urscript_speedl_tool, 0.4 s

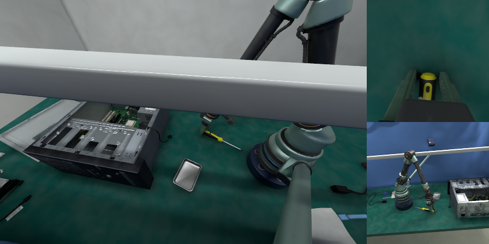R 100 492 388, -14 99 10, 56 0 83, 37. Camera 1256, 0 74 68, 100 0 0

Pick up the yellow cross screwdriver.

speedl(in_tool([0.000, 0.000, 0.000, 0.00, 0.00, -0.01]), a=5)
rq_move(152)
